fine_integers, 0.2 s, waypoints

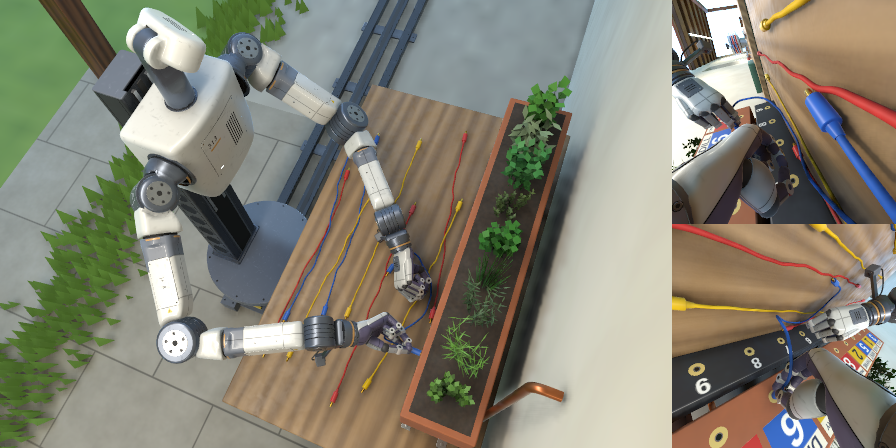R 724 -294 140, 98 -9 -17, -1 84 -54, 0, tips 16 46 122, 25 54 125, 5 47 122, -10 43 56, -22 42 51. L 720 -113 41, 88 -9 -47, 11 99 0, 0, tips 17 -39 106, 19 -51 108, 7 -43 68, -10 -41 61, -22 -40 55. Base. Camera 800 -553 1422, -26 35 -90, 91 40 -10
72448,-29369,13974,-4282,17137,-4982,0,1639,4645,12185,2488,5376,12520,533,4664,12232,-984,4304,5579,-2185,4182,5064,72049,-11265,4091,1110,20523,-635,0,1721,-3907,10624,1920,-5079,10796,687,-4346,6847,-966,-4140,6066,-2156,-4014,5536,0,0,0

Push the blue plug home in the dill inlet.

74146,-29262,14089,-4217,17070,-4967,0,1639,5345,11885,2188,4576,12220,533,4464,12133,-995,4329,5569,-2185,4182,5164,72252,-11239,3896,1107,20550,-641,0,1786,-4113,10540,1930,-4977,10621,675,-4341,6899,-975,-4067,6117,-2132,-4016,5535,0,-3,1
